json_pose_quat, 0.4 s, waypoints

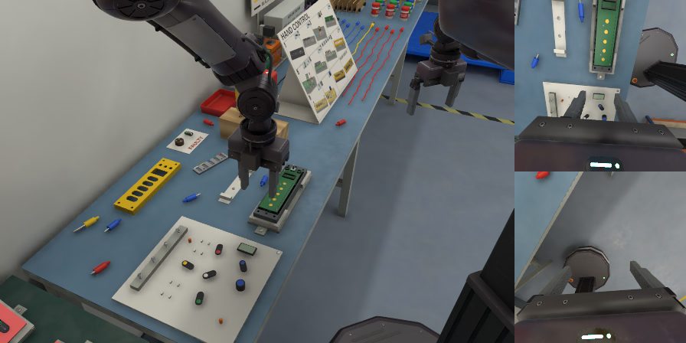R 402 -185 937, 0 0 -100, 0 -100 0, 110. L 267 336 922, 0 0 -100, -70 -72 0, 53. Base. Camera -353 550 1493, 74 -25 -63, -33 -94 -1
{"right": {"position": [0.402, -0.185, 0.937], "rotation": [0.000, 1.000, 0.000, -0.001], "gripper": 0.110}, "left": {"position": [0.267, 0.336, 0.922], "rotation": [0.002, -0.927, 0.375, 0.002], "gripper": 0.053}, "base": [0.000, 0.000, 0.000]}

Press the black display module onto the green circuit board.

{"right": {"position": [0.403, -0.186, 0.936]}, "left": {"position": [0.223, 0.379, 0.876], "rotation": [0.003, -0.926, 0.378, 0.003]}}
